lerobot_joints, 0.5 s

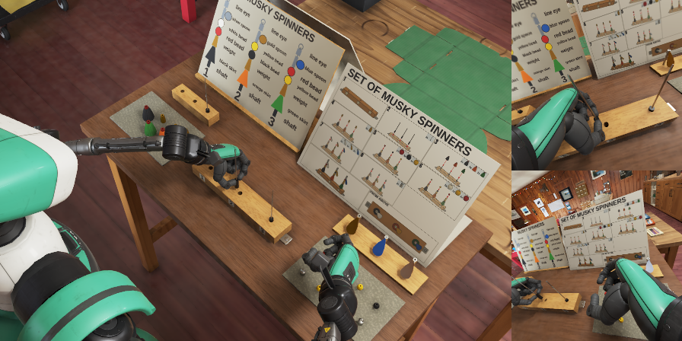R joints 61 88 -77 110 -44 17 -173, 490 -265 154, 12 81 -58, 99 -15 1, 11, tips 18 28 106, 18 65 107, 6 43 74, -10 40 66, -22 39 60. L joints 41 29 -50 105 25 -69 67, 524 21 61, 3 -37 -93, -100 -9 0, 2, tips 18 -34 106, 19 -57 108, 7 -44 67, -10 -42 60, -21 -40 54. Torso joints 311. Base. Camera -10 -590 1181, 42 43 -80, 72 -69 1
{"right_j1.pos": 61.5, "right_j2.pos": 88.0, "right_j3.pos": -77.4, "right_j4.pos": 110.4, "right_j5.pos": -44.4, "right_j6.pos": 16.9, "right_j7.pos": -172.9, "right_grip.pos": 12, "right_thumb_x.pos": 17.5, "right_thumb_y.pos": 28.1, "right_thumb_z.pos": 106.1, "right_index_x.pos": 17.5, "right_index_y.pos": 65.1, "right_index_z.pos": 107.5, "right_middle_x.pos": 6.1, "right_middle_y.pos": 43.4, "right_middle_z.pos": 74.4, "right_ring_x.pos": -10.0, "right_ring_y.pos": 40.2, "right_ring_z.pos": 66.0, "right_little_x.pos": -21.5, "right_little_y.pos": 39.1, "right_little_z.pos": 59.6, "left_j1.pos": 40.7, "left_j2.pos": 29.1, "left_j3.pos": -50.5, "left_j4.pos": 104.6, "left_j5.pos": 25.3, "left_j6.pos": -69.3, "left_j7.pos": 66.8, "left_grip.pos": 2, "left_thumb_x.pos": 18.0, "left_thumb_y.pos": -33.9, "left_thumb_z.pos": 106.4, "left_index_x.pos": 19.2, "left_index_y.pos": -56.5, "left_index_z.pos": 108.0, "left_middle_x.pos": 6.6, "left_middle_y.pos": -44.4, "left_middle_z.pos": 67.2, "left_ring_x.pos": -10.1, "left_ring_y.pos": -41.8, "left_ring_z.pos": 59.7, "left_little_x.pos": -21.3, "left_little_y.pos": -40.3, "left_little_z.pos": 54.3, "t1.pos": 311.4, "forward.pos": 0.0, "left.pos": 0.0, "turn_left.pos": 0.0}

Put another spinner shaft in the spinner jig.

{"right_j1.pos": 61.4, "right_j2.pos": 88.0, "right_j3.pos": -77.4, "right_j4.pos": 110.3, "right_j5.pos": -44.3, "right_j6.pos": 17.0, "right_j7.pos": -173.0, "right_grip.pos": 11, "right_thumb_x.pos": 17.5, "right_thumb_y.pos": 28.0, "right_thumb_z.pos": 106.1, "right_index_x.pos": 17.5, "right_index_y.pos": 64.3, "right_index_z.pos": 107.5, "right_middle_x.pos": 6.0, "right_middle_y.pos": 43.5, "right_middle_z.pos": 74.6, "right_ring_x.pos": -10.1, "right_ring_y.pos": 40.5, "right_ring_z.pos": 66.6, "right_little_x.pos": -20.9, "right_little_y.pos": 39.1, "right_little_z.pos": 60.3, "left_j1.pos": 40.8, "left_j2.pos": 27.9, "left_j3.pos": -51.3, "left_j4.pos": 104.1, "left_j5.pos": 24.0, "left_j6.pos": -69.7, "left_j7.pos": 67.1, "left_grip.pos": 1, "left_thumb_x.pos": 18.1, "left_thumb_y.pos": -35.4, "left_thumb_z.pos": 105.9, "left_index_x.pos": 19.5, "left_index_y.pos": -54.2, "left_index_z.pos": 106.9, "left_middle_x.pos": 6.7, "left_middle_y.pos": -44.4, "left_middle_z.pos": 67.3, "left_ring_x.pos": -10.2, "left_ring_y.pos": -41.8, "left_ring_z.pos": 59.7, "left_little_x.pos": -20.9, "left_little_y.pos": -40.3, "left_little_z.pos": 54.4, "t1.pos": 311.4, "forward.pos": 0.0, "left.pos": 0.1, "turn_left.pos": 0.0}
